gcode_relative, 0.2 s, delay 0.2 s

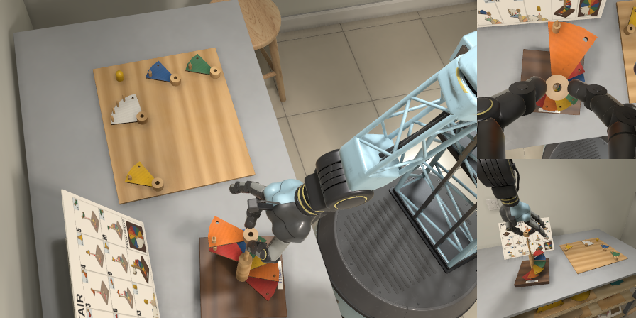R 695 2 305, 42 -21 -89, -39 -92 3, 22, tips 0 -23 175, 30 95 176, 0 22 177, -30 95 176. Camera 987 344 1433, -27 -39 -88, -88 47 6

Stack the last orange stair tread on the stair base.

G91 G1 X-0.1 Y0.3 Z-9.4 A0.0 B0.0 C0.0 S7.7
